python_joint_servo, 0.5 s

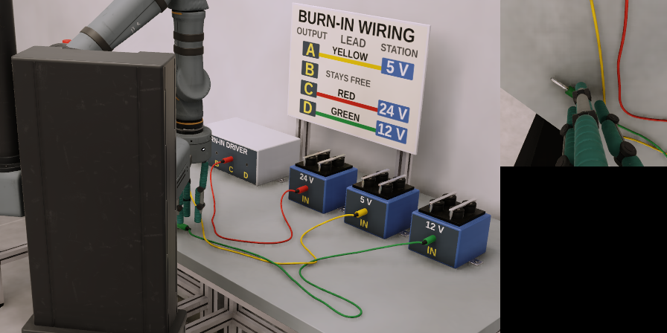R joints -58 105 44 136 1 0 -98, 321 -54 37, 0 0 -100, 77 -64 -1, 30. Torso joints 857. Base. Camera -1165 -373 714, 93 12 -35, 13 -99 3
arm.servo_j([-1.020, 1.829, 0.775, 2.370, 0.022, 0.002, -1.709])
arm.gripper.move(0.030)
torso.move(0.857)
base.move(0.000, 0.000, 0.000)

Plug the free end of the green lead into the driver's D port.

arm.servo_j([-1.031, 1.850, 0.864, 2.356, 0.021, -0.088, -1.670])
base.move(0.000, 0.000, 0.001)
